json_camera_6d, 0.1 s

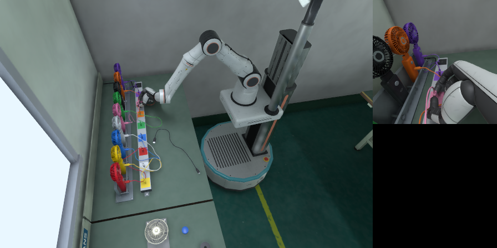R -333 -147 1552, -70 50 51, -6 -75 66, 1, tips 24 51 154, 26 82 156, 9 64 88, -15 61 79, -31 59 72. Base. Camera 1137, -1 -64 -77
{"arm": {"position": [-0.333, -0.147, 1.552], "rotation": [-0.710, -0.433, -0.556, -0.059, -0.750, 0.659], "gripper": 0.001, "thumb": [0.024, 0.051, 0.154], "index": [0.026, 0.082, 0.156], "middle": [0.009, 0.064, 0.088], "ring": [-0.015, 0.061, 0.079], "little": [-0.031, 0.059, 0.072]}, "base": [0.000, 0.000, 0.000]}

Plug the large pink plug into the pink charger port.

{"arm": {"position": [-0.332, -0.142, 1.559], "rotation": [-0.711, -0.433, -0.554, -0.057, -0.749, 0.660], "gripper": 0.000, "thumb": [0.028, 0.077, 0.140], "index": [0.031, 0.058, 0.142], "middle": [0.009, 0.064, 0.088], "ring": [-0.015, 0.061, 0.079], "little": [-0.030, 0.059, 0.073]}, "base": [0.000, 0.000, 0.000]}
